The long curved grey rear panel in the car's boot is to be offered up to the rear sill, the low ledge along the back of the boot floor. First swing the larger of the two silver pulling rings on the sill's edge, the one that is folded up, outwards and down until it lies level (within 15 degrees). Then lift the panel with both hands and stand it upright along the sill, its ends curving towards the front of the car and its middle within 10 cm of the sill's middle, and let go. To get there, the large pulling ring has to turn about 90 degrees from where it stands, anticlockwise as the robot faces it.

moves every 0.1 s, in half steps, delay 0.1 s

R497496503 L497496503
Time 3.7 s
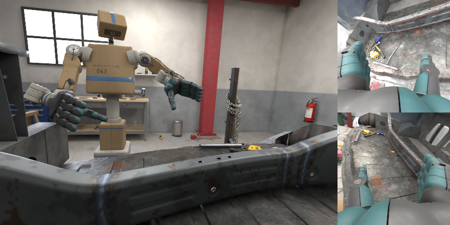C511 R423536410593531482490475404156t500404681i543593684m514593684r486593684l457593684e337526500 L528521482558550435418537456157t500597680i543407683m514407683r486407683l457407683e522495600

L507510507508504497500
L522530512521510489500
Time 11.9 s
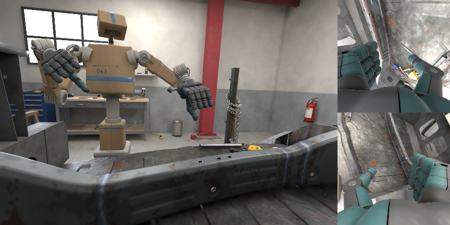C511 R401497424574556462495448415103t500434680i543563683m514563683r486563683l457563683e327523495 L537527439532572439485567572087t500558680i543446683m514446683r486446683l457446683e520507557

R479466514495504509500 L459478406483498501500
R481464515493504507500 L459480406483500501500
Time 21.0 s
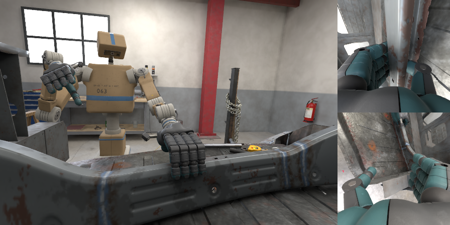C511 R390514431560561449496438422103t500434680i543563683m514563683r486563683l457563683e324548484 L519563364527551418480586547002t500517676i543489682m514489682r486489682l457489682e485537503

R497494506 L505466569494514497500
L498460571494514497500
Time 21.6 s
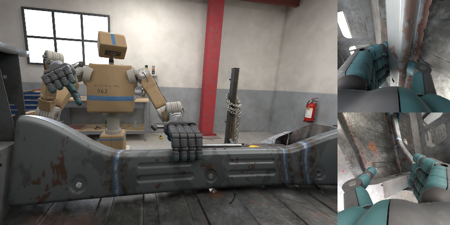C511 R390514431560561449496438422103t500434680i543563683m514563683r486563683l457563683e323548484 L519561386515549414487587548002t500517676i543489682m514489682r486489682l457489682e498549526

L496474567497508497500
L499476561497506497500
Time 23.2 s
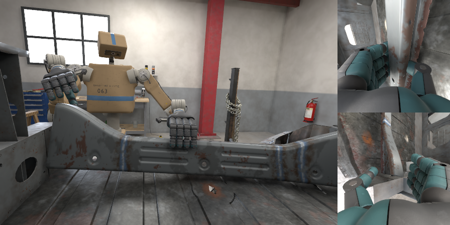C511 R397523418553565446510432427090t500439680i543556683m514556683r486556683l457556683e341551488 L518559405504548412493588547002t500517676i543489682m514489682r486489682l457489682e508550544

R527536462t500505500i500495500m500495500r500495500l500495500
R528536466t500505500i500495500m500495500r500495500l500495500
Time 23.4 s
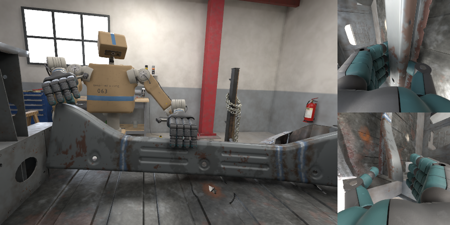C511 R400527413552566446513431429085t500442680i543553683m514553683r486553683l457553683e345552490 L518559405504548412493588547002t500517676i543489682m514489682r486489682l457489682e508550544

R526534472497502500500t500505500i500495500m500495500r500495500l500495500
R520528478t500505500i500495500m500495500r500495500l500495500
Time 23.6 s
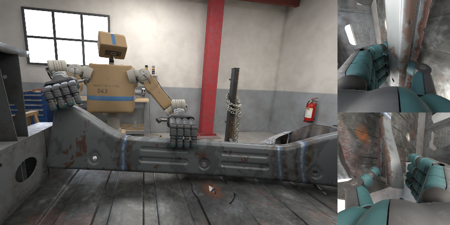C511 R403532409551566446513431429080t500444680i543550683m514550683r486550683l457550683e349553492 L518559405504548412493588547002t500517676i543489682m514489682r486489682l457489682e508550544

R515518484t500505500i500495500m500495500r500495500l500495500
R505506491t500505500i500495500m500495500r500495500l500495500
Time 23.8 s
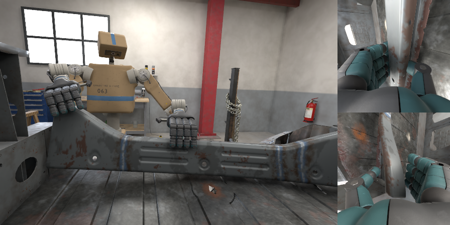C511 R406535407551566445513431429075t500447680i543547683m514547683r486547683l457547683e351553493 L518559405504548412493588547002t500517676i543489682m514489682r486489682l457489682e508550544

R500496497t500505500i500495500m500495500r500495500l500495500
R497492497t500505500i500495500m500495500r500495500l500495500
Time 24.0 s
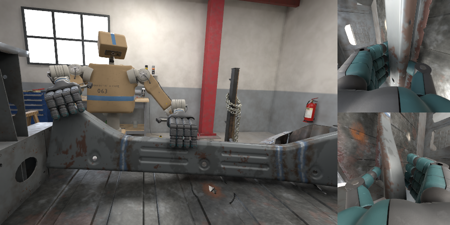C511 R406536406551566445513431429069t500449680i543544684m514544684r486544684l457544684e351553493 L518559405504548412493588547002t500517676i543489682m514489682r486489682l457489682e508550544

R497490497t500505500i500495500m500495500r500495500l500495500
R499490499t500505500i500495500m500495500r500495500l500495500
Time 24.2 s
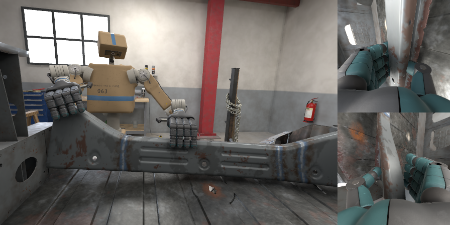C511 R406535405551566445513431429064t500451680i543541684m514541684r486541684l457541684e350553492 L518559405504548412493588547002t500517676i543489682m514489682r486489682l457489682e508550544

R499492499t500505500i500495500m500495500r500495500l500495500
R499492499t500505500i500495500m500495500r500495500l500495500
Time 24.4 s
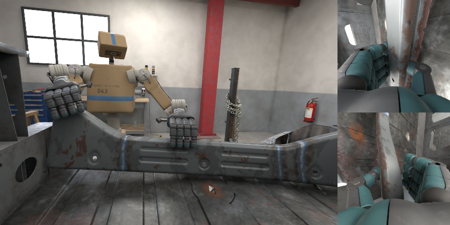C511 R407534405551566445513431429059t500454680i543539684m514539684r486539684l457539684e350552491 L518559405504548412493588547002t500517676i543489682m514489682r486489682l457489682e508550544

R497492500t500505500i500495500m500495500r500495500l500495500
Rt500505500i500495500m500495500r500495500l500495500
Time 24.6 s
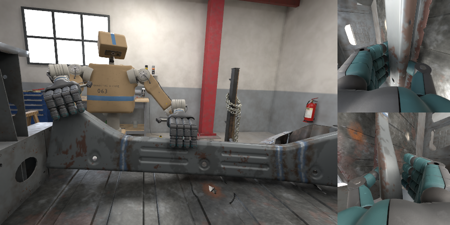C511 R407534404551566445513430429054t500456680i543536684m514536684r486536684l457536684e350552491 L518559405505548412493588547002t500517676i543489682m514489682r486489682l457489682e508550544

R497496503t500505500i500495500m500495500r500495500l500495500
Rt500505500i500495500m500495500r500495500l500495500
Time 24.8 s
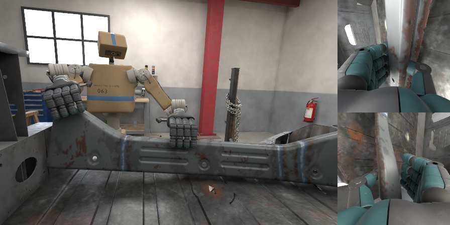C511 R407534404551566445513431429048t500458680i543533684m514533684r486533684l457533684e350552491 L518559405505548412493588547002t500517676i543489682m514489682r486489682l457489682e508550544

Rt500505500i500495500m500495500r500495500l500495500
Rt500505500i500495500m500495500r500495500l500495500
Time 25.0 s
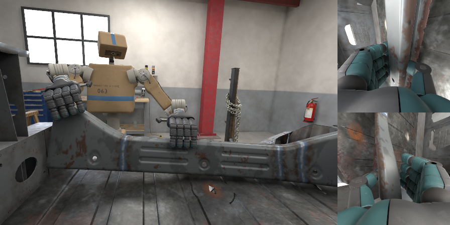C511 R407534404551566445513431429043t500461681i543530684m514530684r486530684l457530684e350552491 L518559405505548412493588547002t500517676i543489682m514489682r486489682l457489682e508550544

Rt500505500i500495500m500495500r500495500l500495500
Rt500505500i500495500m500495500r500495500l500495500
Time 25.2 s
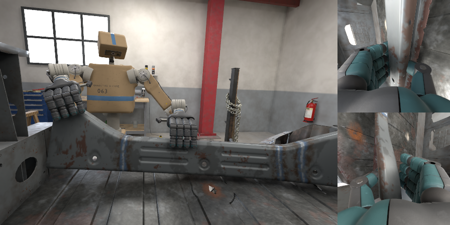C511 R407534404551566445513430429037t500463681i543527683m514527683r486527683l457527683e350552491 L518559405505548412493588547002t500517676i543489682m514489682r486489682l457489682e508550544

Rt500505500i500495500m500495500r500495500l500495500
Rt500505500i500495500m500495500r500495500l500495500
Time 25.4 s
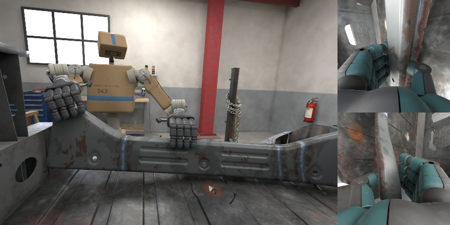C511 R407534404551566445513430429032t500466681i543524683m514524683r486524683l457524683e350552491 L518559405505548412493588547002t500517676i543489682m514489682r486489682l457489682e508550544

Rt500505500i500495500m500495500r500495500l500495500
Rt500505500i500495500m500495500r500495500l500495500
